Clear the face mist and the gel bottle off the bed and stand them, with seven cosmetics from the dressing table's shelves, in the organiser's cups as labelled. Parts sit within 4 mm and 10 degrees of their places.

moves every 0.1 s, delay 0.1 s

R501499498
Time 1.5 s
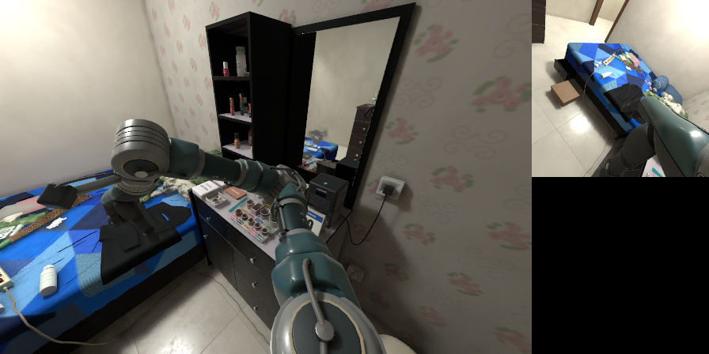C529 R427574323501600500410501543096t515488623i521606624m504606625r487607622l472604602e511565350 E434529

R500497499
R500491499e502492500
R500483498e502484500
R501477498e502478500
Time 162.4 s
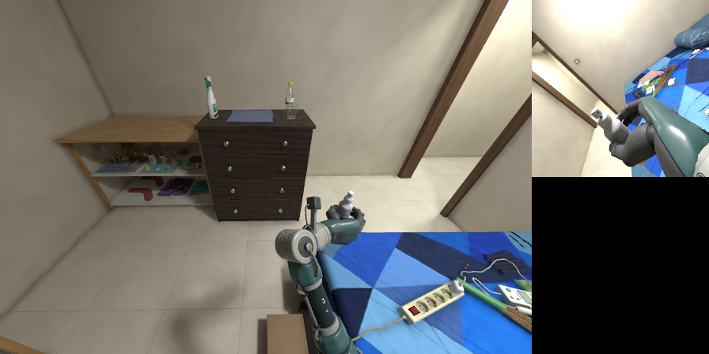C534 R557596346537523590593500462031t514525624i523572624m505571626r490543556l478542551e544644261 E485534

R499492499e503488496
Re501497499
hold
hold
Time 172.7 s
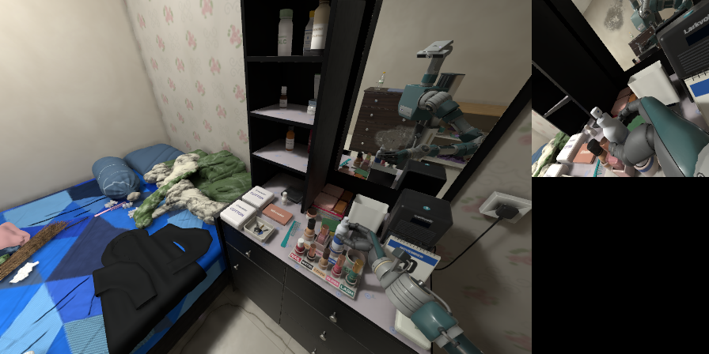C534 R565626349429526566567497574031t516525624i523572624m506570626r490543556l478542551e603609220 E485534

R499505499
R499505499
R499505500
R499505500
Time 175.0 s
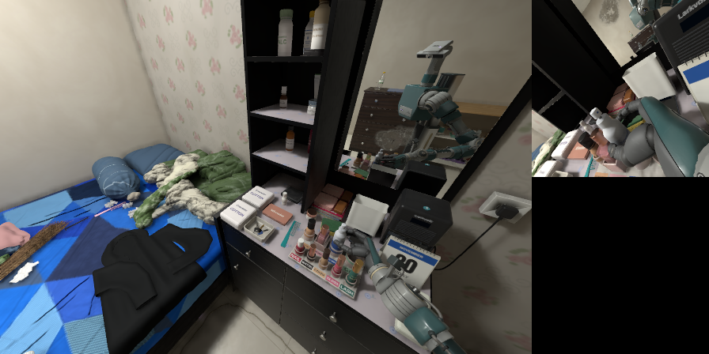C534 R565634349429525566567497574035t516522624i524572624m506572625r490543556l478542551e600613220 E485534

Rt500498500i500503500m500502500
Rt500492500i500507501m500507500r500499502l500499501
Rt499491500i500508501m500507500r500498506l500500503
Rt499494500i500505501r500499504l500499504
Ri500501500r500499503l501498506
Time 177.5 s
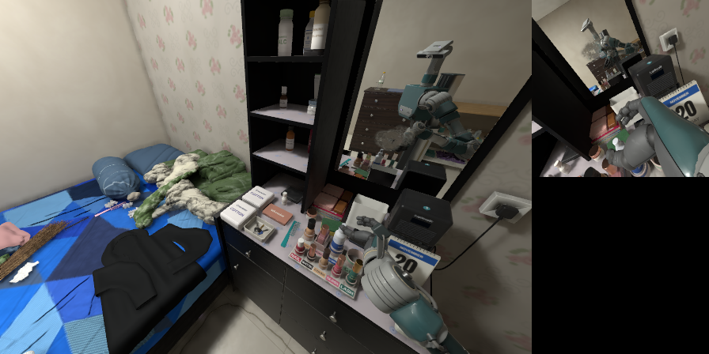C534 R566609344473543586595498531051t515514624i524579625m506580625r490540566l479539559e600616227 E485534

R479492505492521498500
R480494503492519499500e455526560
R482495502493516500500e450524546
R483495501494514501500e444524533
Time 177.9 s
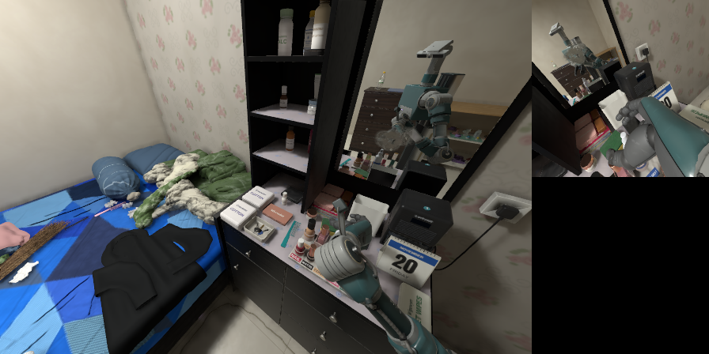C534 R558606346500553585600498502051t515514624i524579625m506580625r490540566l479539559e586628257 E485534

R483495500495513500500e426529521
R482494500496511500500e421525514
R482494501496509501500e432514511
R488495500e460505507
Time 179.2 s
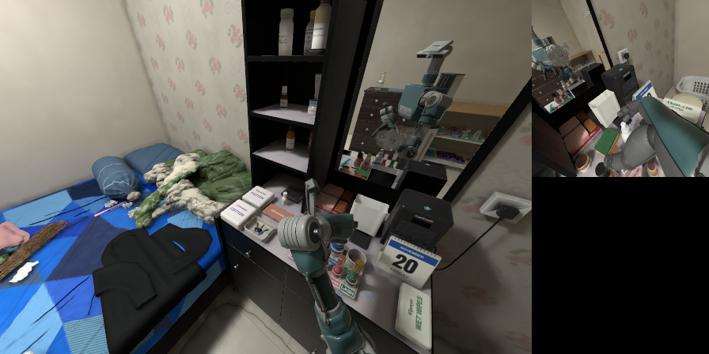C534 R550603346516560578598499481077t515501625i522595627m506591627r490540589l480537573e546639271 E485534

Rr498555521l492564520
Rr501534503l493547499
Rr502514498l500517494
Rr501507499l501506497
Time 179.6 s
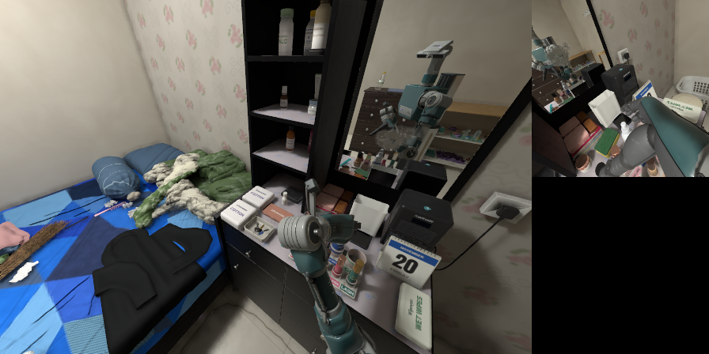C534 R550603346516560578598499481096t515488623i521606624m504606626r487602623l471601604e546639271 E485534

B501500502
B502499507
B504499513
B506498519
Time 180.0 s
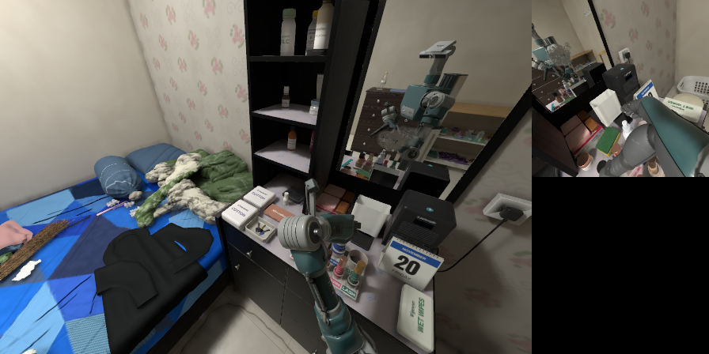C534 R550603346516560578598499481096t515488623i521606624m504606626r488607622l472604602e547639271 E485534

B508498524
B509498530
B511497535
B513497539
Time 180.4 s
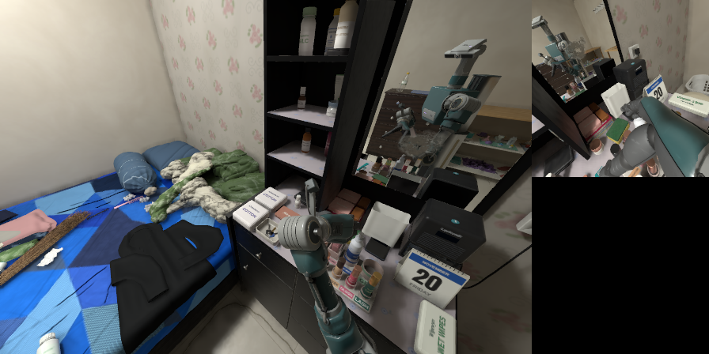C534 R550603347516560578598499481096t515488623i521606624m504606626r488607622l472604602e547639270 E485534

B514496544
B515496549
B517496554
B518496558
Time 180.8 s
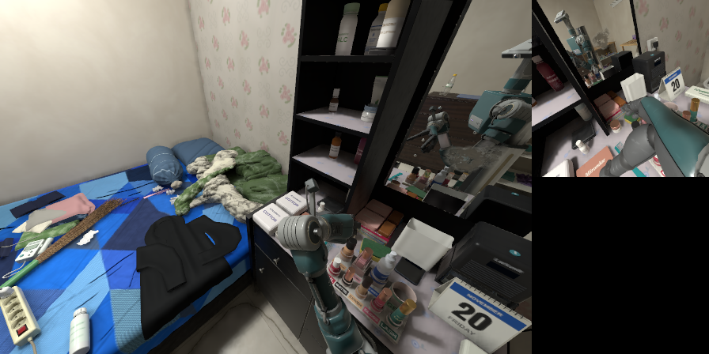C534 R550603347516560578598499481096t515488623i521606624m504606626r488607622l472604602e547639269 E485534

B520496562
B521495565
B522495568
B522495572
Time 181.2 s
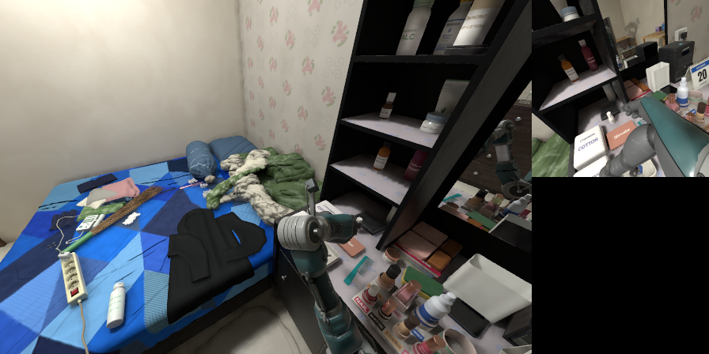C534 R550603346516560578598499481096t515488623i521606624m504606626r488607622l472604602e548639269 E485534

B524495575
B525495578
B525494580
B526494582
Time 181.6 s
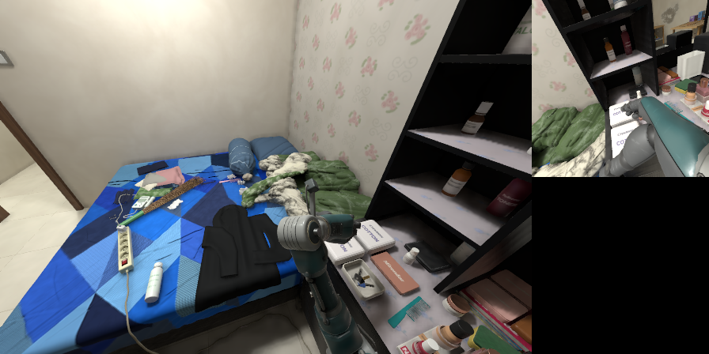C534 R550603346516560578598499481096t515488623i521606624m504606626r488607622l472604602e548639268 E485534

B526494583
B527495584
B527495585
B527494586
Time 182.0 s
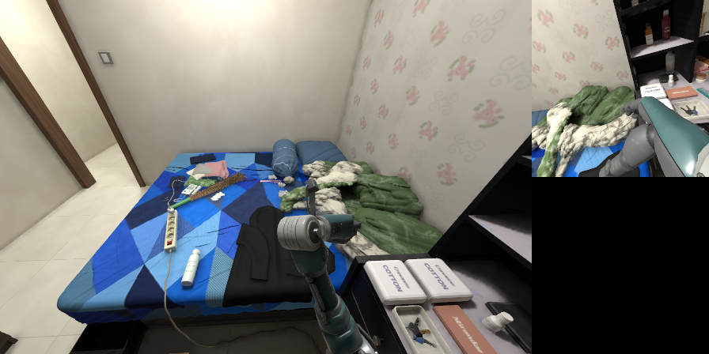C534 R550603346516560578598499481096t515488623i521606624m504606626r488607622l472604602e546639271 E485534

B527494586
B527494585
B527494584
B527494584
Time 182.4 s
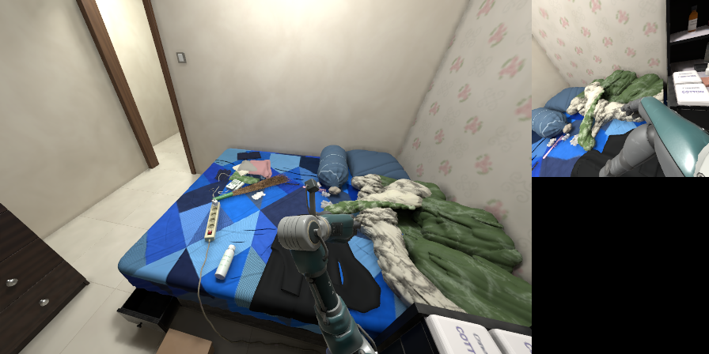C534 R550603346516560578598499481096t515488623i521606624m504606626r488607622l472604602e548639268 E485534

B526495583
B526495581
B525495578
B524495576
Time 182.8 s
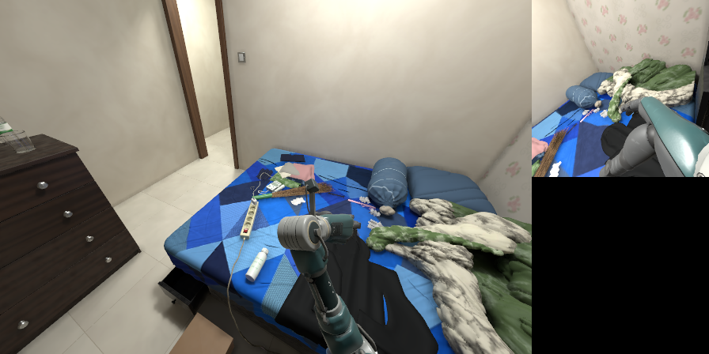C534 R550603346516560578598499481096t515488623i521606624m504606626r488607622l472604602e548639268 E485534

B523495573
B522495571
B521495567
B520495563
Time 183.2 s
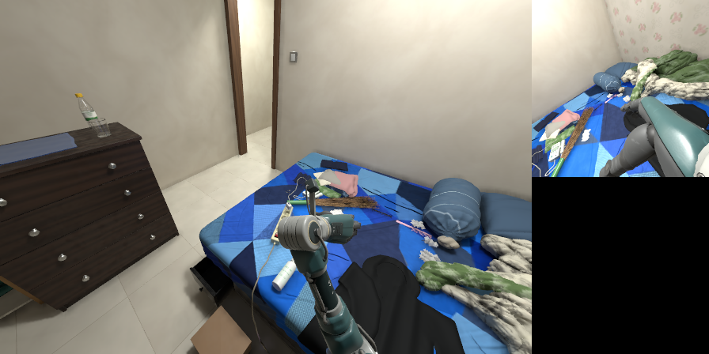C534 R550603346516560578598499481096t515488623i521606624m504606626r488607622l472604602e548639269 E485534

B519495559
B518496556
B516496552
B514496547
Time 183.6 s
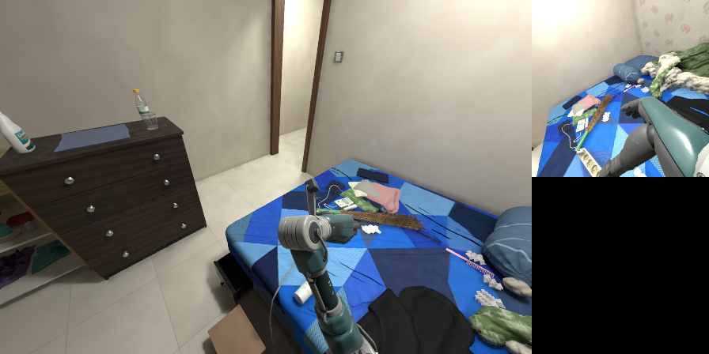C534 R550603346516560578598499481096t515488623i521606624m504606626r488607622l472604602e547639269 E485534

B513496541
B512497536
B510498531
B508498527
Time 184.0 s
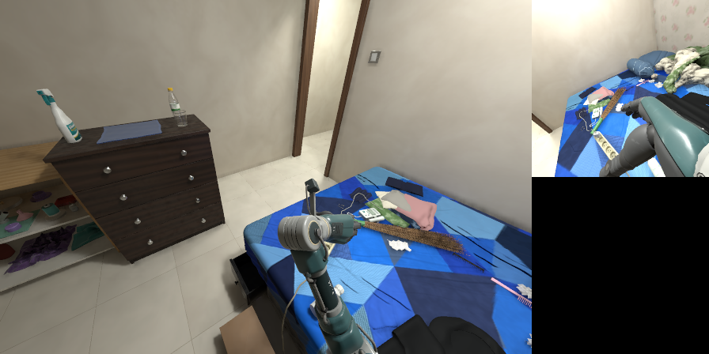C534 R550603346516560578598499481096t515488623i521606624m504606626r488607622l472604602e547639270 E485534

B506498521
B505498516
B503499510
hold
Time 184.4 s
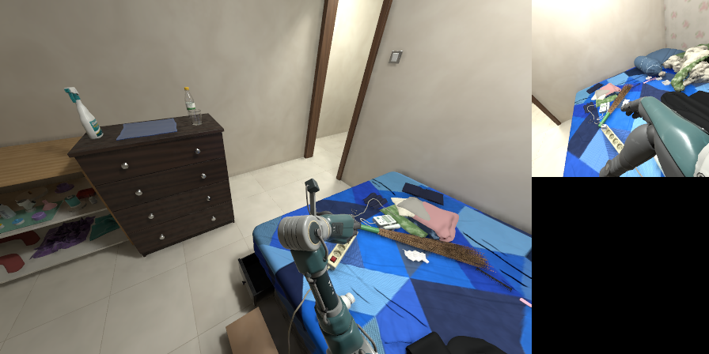C534 R550603346516560578598499481096t515488623i521606624m504606626r488607622l472604602e547639271 E485534

hold
hold
hold
R499500500
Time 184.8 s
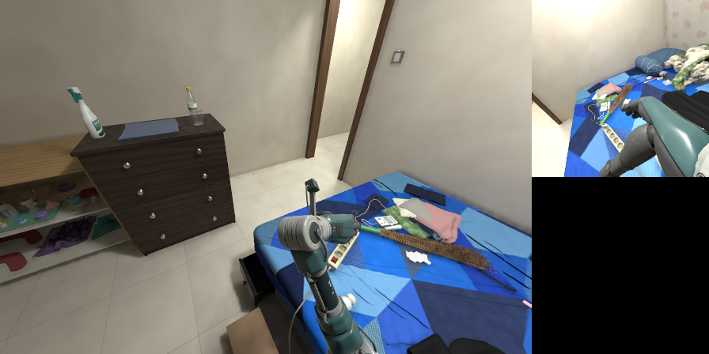C534 R550603346516560578598499481096t515488623i521606624m504606626r488607622l472604602e546639271 E485534

hold
hold
hold
R501508497500501500500t500508501i500496501m500496499r500496500l500497502
R504519495498502500500t500514501i500490501m500491500r500490500l500493504
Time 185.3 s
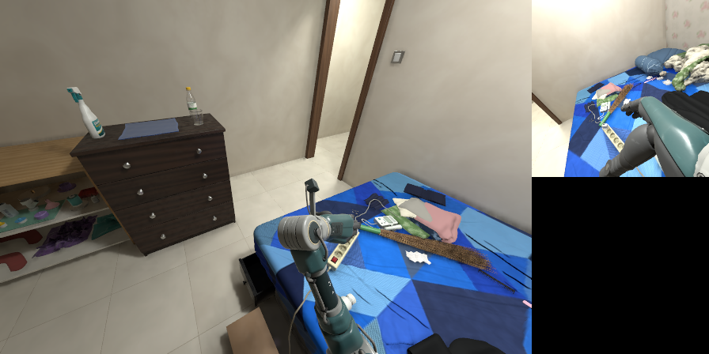C534 R550603347516560578598499481096t515488623i521606624m504606626r488607622l472604602e546639271 E485534

R507533492494506501500t500513501i500488501m500488500r500489500l500491504
R509543491490510503500t500505500i500493500m500489500r500489499l500492504e497507480
R510550490486515505500t500503500i500495500m500495500r500496500l500498501e481506484
R512553490483519507500t500503500i500499500m499500500r500497500l500498501e462505488
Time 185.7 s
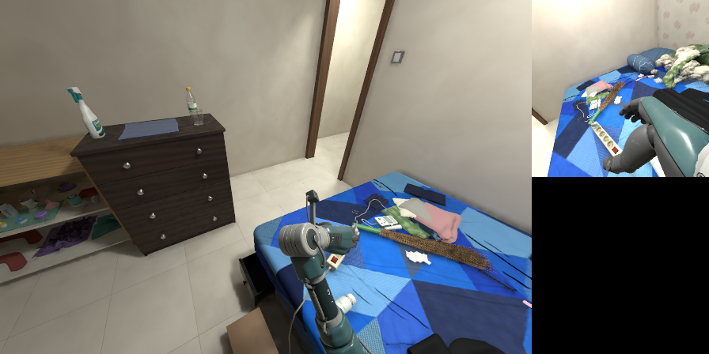C534 R554620343523569569595499470077t515501624i521594625m504593625r488593622l472595607e543643262 E485534

R512552490482520509500t500508500i500496500m499500500e452502495
R513550489482520510500t500501500i500498500m500498500e454497502
R515549489483520511500t500498500r500499500e461493509
R516550488484520512500e469491514
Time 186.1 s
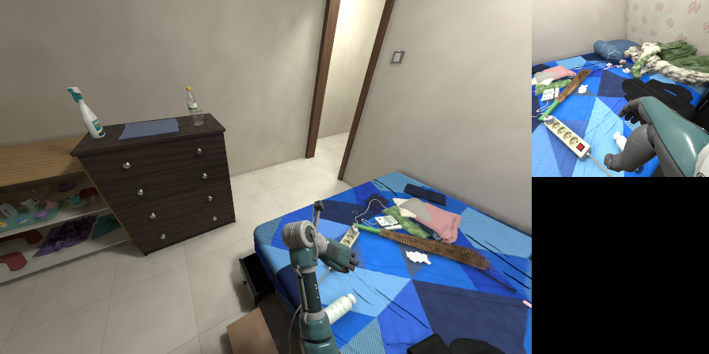C534 R560641338528585544584500446070t515507624i521591625m504592625r488592622l472593608e528643260 E485534

R517553488485520514500e479491518
R518554487486520514500e490491521
R518555488488518514500e503494520
R517555488490516513500e516497516
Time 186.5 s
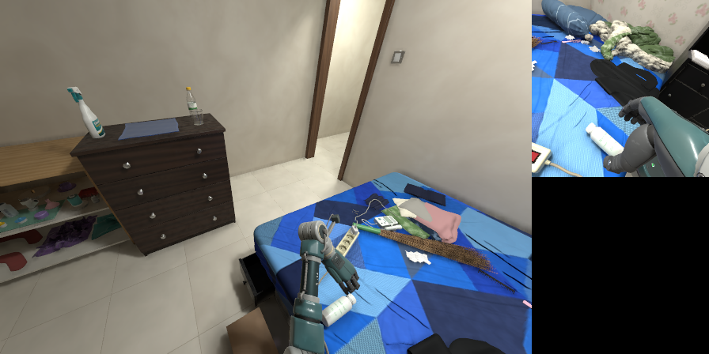C534 R567665332518597515564500423073t515503624i521590625m504591625r488592622l472593608e519639267 E485534

R515552490493512510500e526501510
R511547492496509508500e529503504
R506536494498505505500e521502502
R503523496499502502500
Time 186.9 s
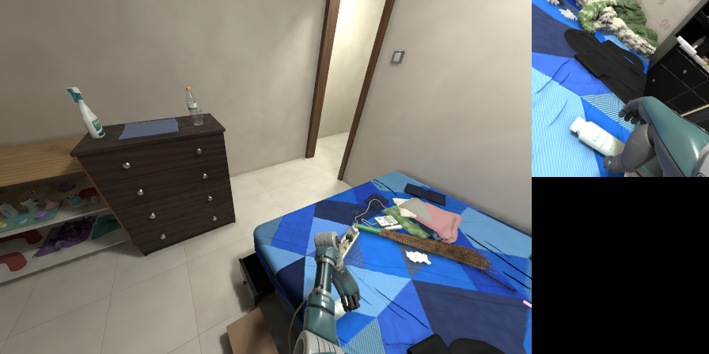C534 R572688327504600502547500412073t515503624i521590625m504591625r488592622l472593608e527639272 E485534

R500511499
R500502500
hold
hold
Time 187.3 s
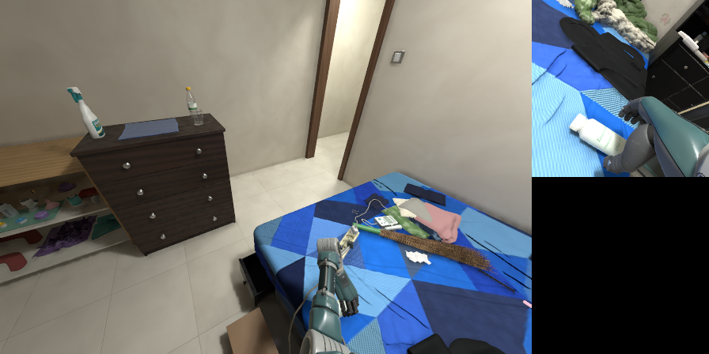C534 R573695326502600501546500411073t515503624i521590625m504591625r488592622l472593608e530639272 E485534

hold
hold
R503508498
R506517497
R507523497
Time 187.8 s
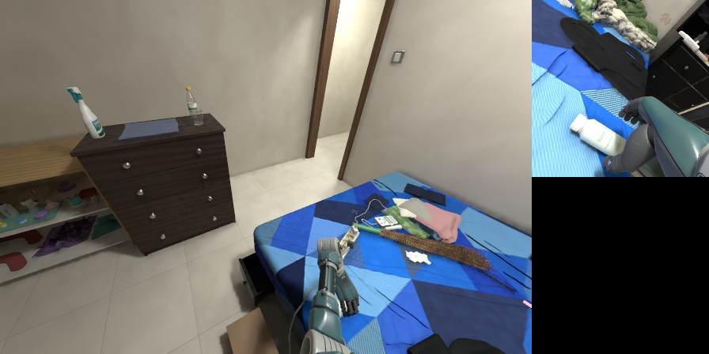C534 R574696326502600501546500411073t515503624i521590625m504591625r488592622l472593608e530639272 E485534

R505526498
R503528499
R502528499
R501524499
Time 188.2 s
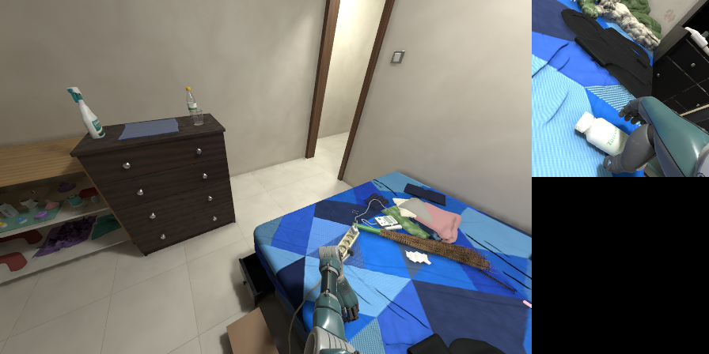C534 R576709326502600501546500411073t515503624i521590625m504591625r488592622l472593608e534639274 E485534

R499519500
R499510500
hold
hold
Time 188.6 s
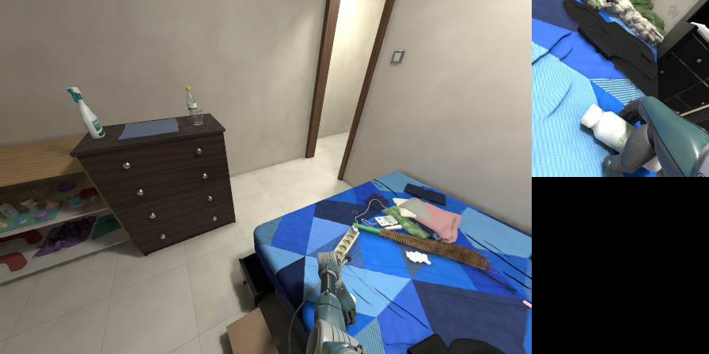C534 R576716326502600501546500411073t515503624i521590625m504591625r488592622l472593608e535638276 E485534

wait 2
Rt500505500i500495500m500495500r500496500l500497501
hold
Ri500495500m500495500r500496500l500494501
Rt500504500i500495500m500495500r500495500l500493501
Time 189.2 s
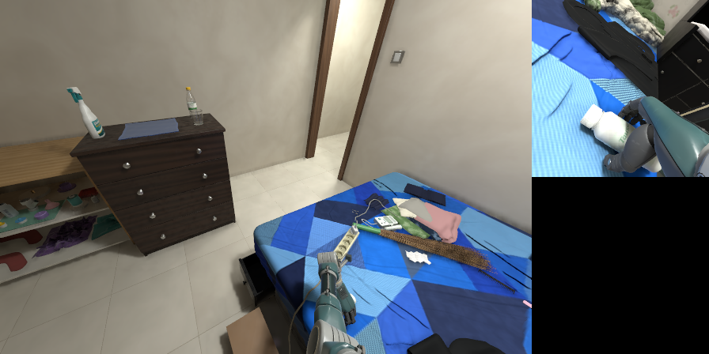C534 R577716326502600501546500411066t515506624i521587625m504587625r488589622l472591608e535638276 E485534

Rt500504500i500495500m500495500l500494500
Rt500504500i500495500m500495500r500495500l500495500
Rt500504500i500495500m500495500r500495500l500495500
Rt500504500i500495500m500495500r500495500l500495500
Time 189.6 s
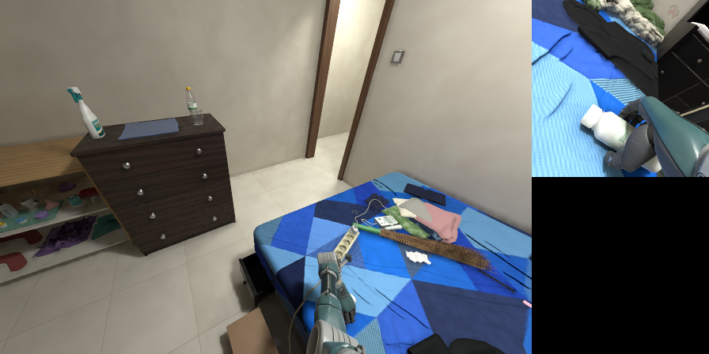C534 R577716326502600501546500411056t515510624i521581625m504582625r488584622l472583609e535638276 E485534

Rt500504500i500495500m500495500r500495500l500495500
Rt500504500i500495500m500495500r500495500l500495500
Rt500499500i500495500m500495500r500495500l500495500
Rt500501500i501500500m500499500r500494500l500495500
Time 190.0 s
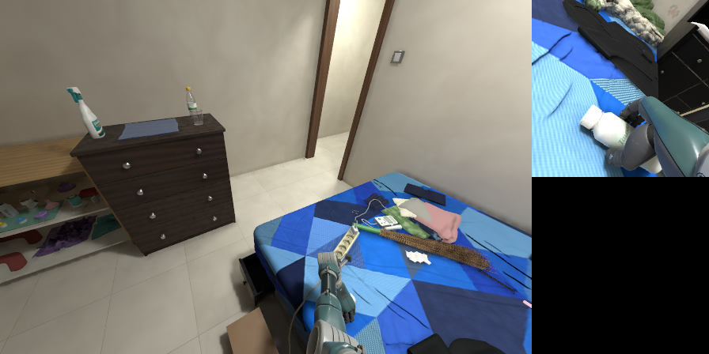C534 R577716325502600501546500411047t515514624i521576625m504576625r488578622l472577609e535638276 E485534

Rt501513498i500495499m500498499r500494500
Rt502526495i500490498m500496498
Rt503534492i499484497m500492498r500495499
Rt502531492i500484496m500492498r500494498
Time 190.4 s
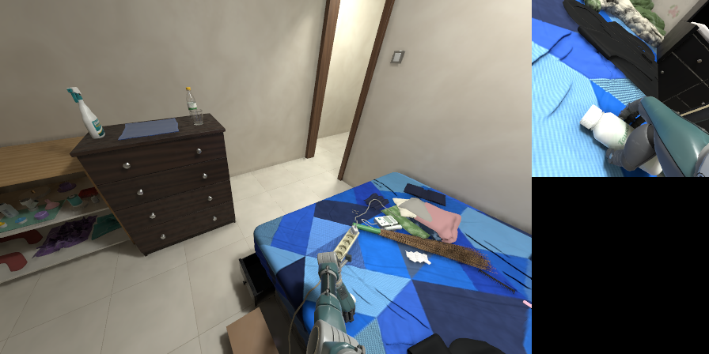C534 R576716325502600501546500411044t516516624i521574625m504574625r488574622l472572609e535638276 E485534

Rt501531492i500481496m500489498l500497500
Rt500530492
hold
Rl501498500
hold
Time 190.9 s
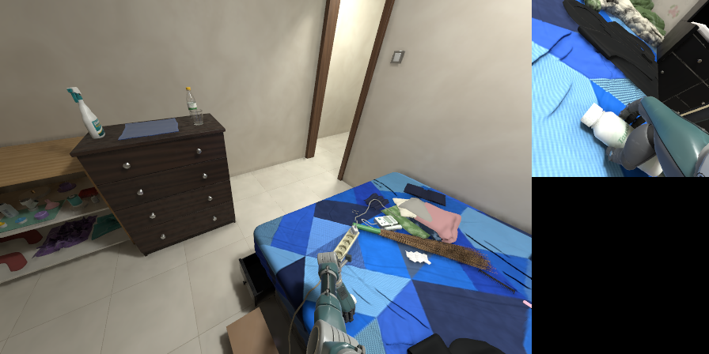C534 R577716325502600501546500411041t517517624i521573626m504573625r487573622l472570609e535638276 E485534

hold
Rt499531491
hold
R500498499
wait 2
Rt498531491
R499497499
R499489499
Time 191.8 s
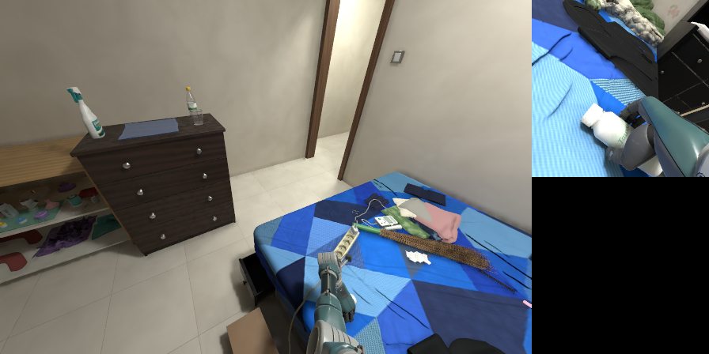C534 R577716325502600501546500411041t516517624i521573626m504573625r487573622l472571609e535638276 E485534

R499479499
R499469499
R497461500501499499500
R491453500502497496500e490505486
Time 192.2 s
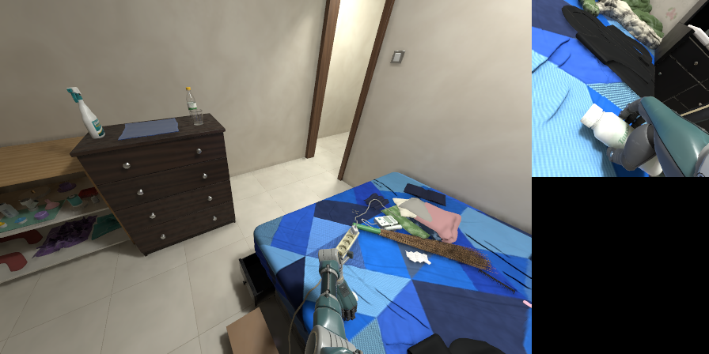C534 R576706325502600501546500411041t516517624i521573626m504573625r487573622l472571609e531639272 E485534

R484448501504495492500e495507480
R478446502507493489500e492507478
R475447502508492487500e480504481
R472447502510490485500e476502481
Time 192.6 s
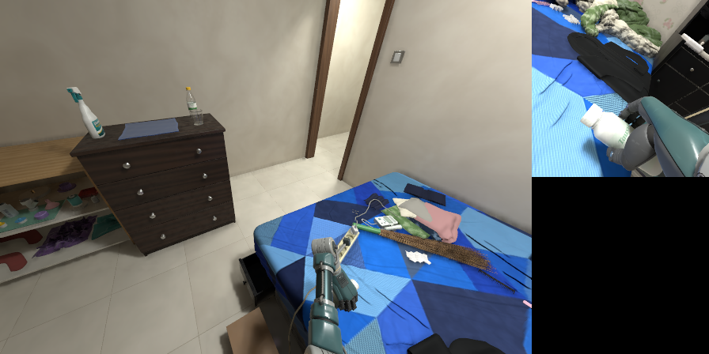C534 R571686327512599508552500415041t516517624i521573626m504573625r487573622l472571609e529642265 E485534

R472448502512489484500t498531491m501491497l500499500
R472449502514488483500e493503478
R472450503516488483500e504505479
R472453503518487483500e516506481
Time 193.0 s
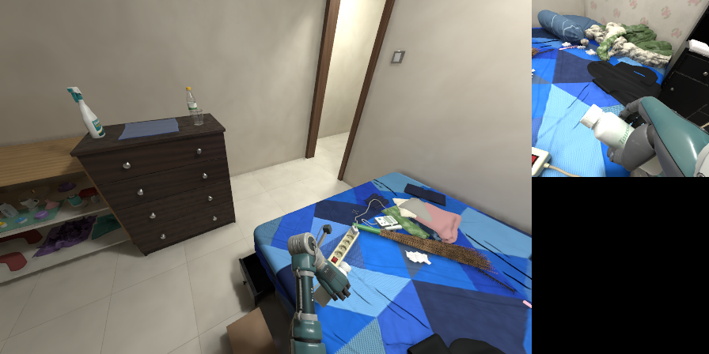C534 R560664329532590528566500425041t515517624i521573625m504573625r487573622l472571609e521643256 E485534

R474457502519486483500e525506484
R475461502520486484500e527504486
R477465502521486485500e524503486
R480469502522486486500
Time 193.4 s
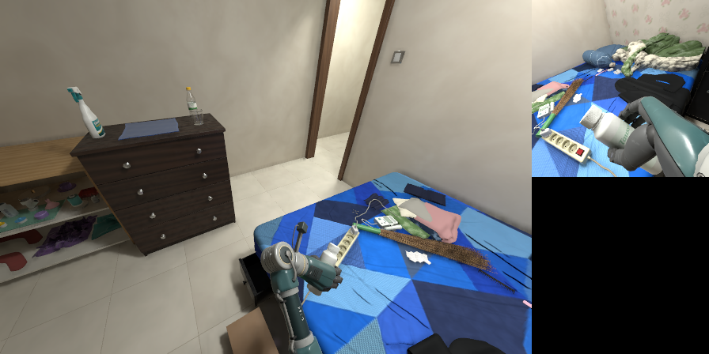C534 R548644332544568559580500440041t514517624i521572625m504573625r487573622l472572609e530645248 E485534

R482472502523485487500
R484474503523485489500
R486477503523486490500e532498493
R487479504523487492500t501532492i499484496r501495499e537496501
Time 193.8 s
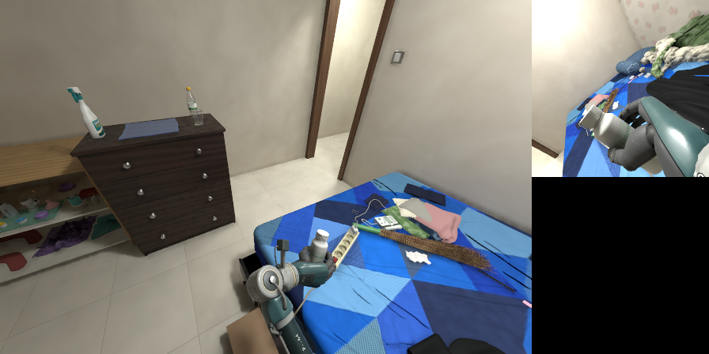C534 R540630335538535586591500460041t514516624i521572625m504573625r487573622l472572609e540646242 E485534

R488480504521488494500e532496504
R490480503515491496500
R491482502509495498500
R494489501504498499500
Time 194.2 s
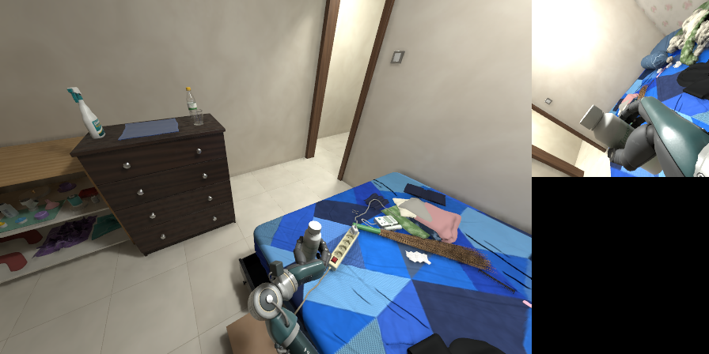C534 R534620337524505597597501476041t514516624i521572625m504573625r488573622l472572609e552644242 E485534

hold
R500499499
hold
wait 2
Rt502532492l500498500
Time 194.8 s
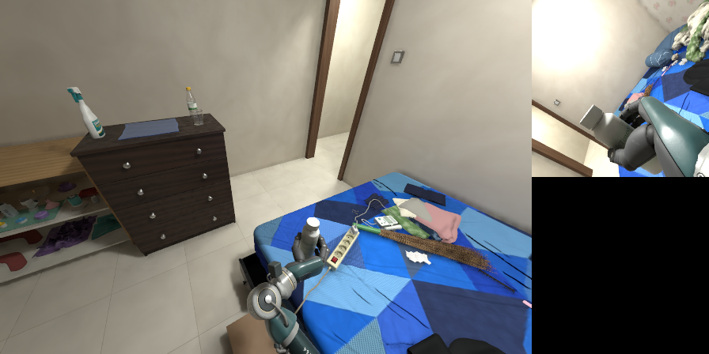C534 R533617338522502598598500478041t514516624i521572625m504573625r488573622l472572609e552644243 E485534

hold
R499500499
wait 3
B500500499
B499501495
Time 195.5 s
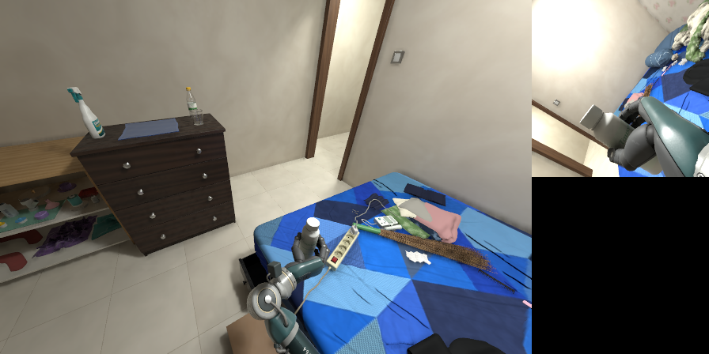C534 R533618338522502598598500478041t514517624i521572625m504573625r488573622l472572609e552644243 E485534

B497501490
R500499498 B496502485
B494503480
Rt503532492m500492498 B493504475
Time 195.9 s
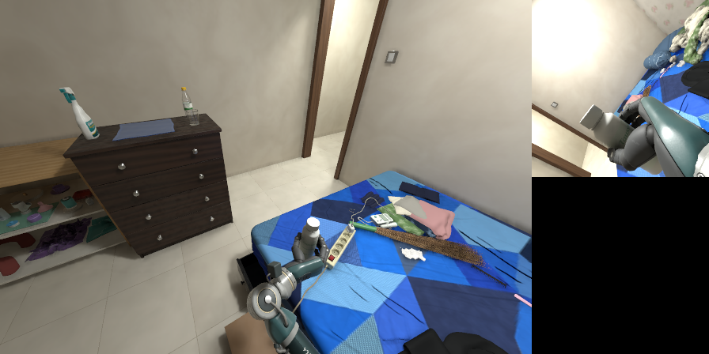C534 R533618337522502598598500478041t514517624i521572625m504573625r488573622l472572609e552644242 E485534

B492504470
B491505466
B490505461
B489506456
